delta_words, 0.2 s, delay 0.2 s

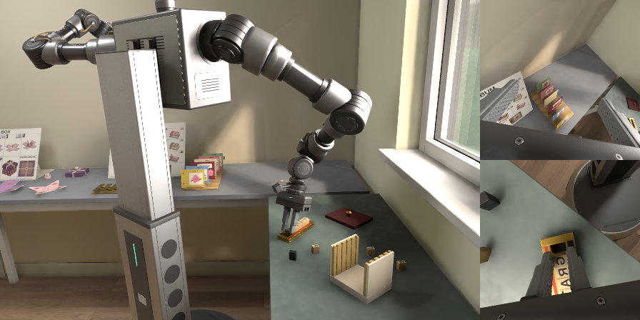R 133 575 1094, -23 94 -25, -73 0 68, 20. L -451 -4 1729, 71 60 36, 55 -16 -82, 110. Base. Camera 1370, -2 28 96, 100 5 0

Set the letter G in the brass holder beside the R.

R down 2 tipaway 0 open 16 L right 0 B500500500
